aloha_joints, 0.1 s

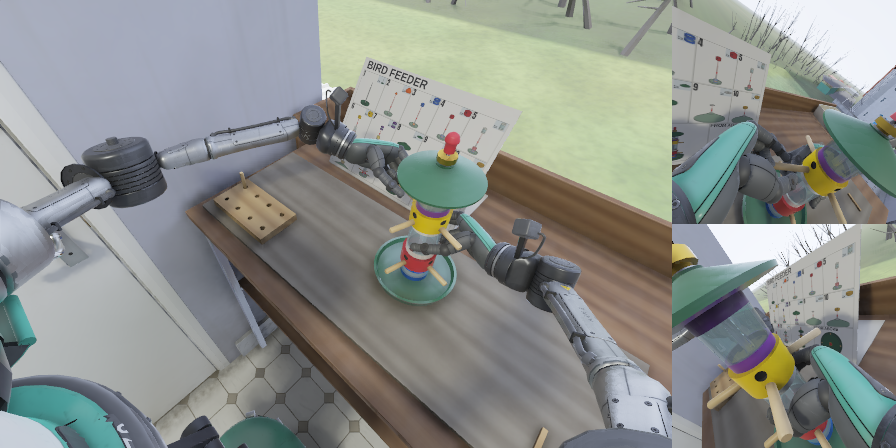R joints 97 19 -137 53 33 54 141, 583 -4 1075, -45 80 -40, 87 48 0, 43, tips 16 18 124, 25 74 125, 7 78 125, -10 43 56, -22 42 51. L joints 73 36 -72 61 136 -48 8, 617 60 1132, -29 -88 -39, -96 28 8, 8, tips 17 -30 124, 17 -64 125, 6 -44 74, -10 -40 66, -21 -39 60. Torso joints 363. Base. Camera 200 -159 1538, 48 47 -74, 69 -73 -1
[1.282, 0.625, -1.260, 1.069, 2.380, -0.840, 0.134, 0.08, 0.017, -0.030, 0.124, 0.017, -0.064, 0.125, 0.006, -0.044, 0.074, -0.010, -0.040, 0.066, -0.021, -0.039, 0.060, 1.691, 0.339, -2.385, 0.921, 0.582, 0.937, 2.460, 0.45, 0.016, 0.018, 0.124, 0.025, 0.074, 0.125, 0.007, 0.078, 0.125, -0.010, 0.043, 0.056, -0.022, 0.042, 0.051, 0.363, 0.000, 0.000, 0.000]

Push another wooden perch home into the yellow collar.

[1.281, 0.625, -1.257, 1.063, 2.382, -0.846, 0.130, 0.09, 0.016, -0.030, 0.124, 0.016, -0.064, 0.125, 0.006, -0.044, 0.075, -0.010, -0.040, 0.066, -0.021, -0.039, 0.060, 1.691, 0.338, -2.385, 0.923, 0.583, 0.939, 2.463, 0.29, 0.020, 0.065, 0.104, 0.022, 0.051, 0.119, 0.005, 0.055, 0.117, -0.010, 0.042, 0.057, -0.021, 0.041, 0.051, 0.363, 0.000, 0.000, 0.000]
